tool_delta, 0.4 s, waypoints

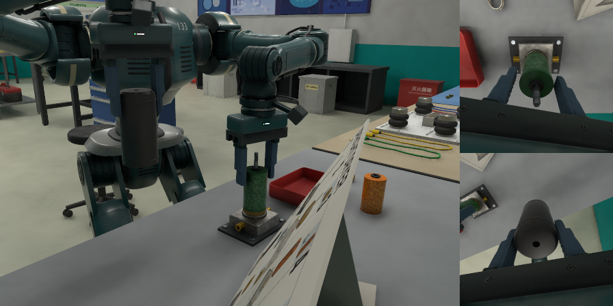R -142 114 578, 0 100 -1, -81 -1 -59, 56. L 52 267 681, -1 100 0, -82 -1 -58, 58. Base. Camera 381, 0 31 95, 100 -1 0

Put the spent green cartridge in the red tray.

R500500500500500500490 L500500507500500500482 B500500500
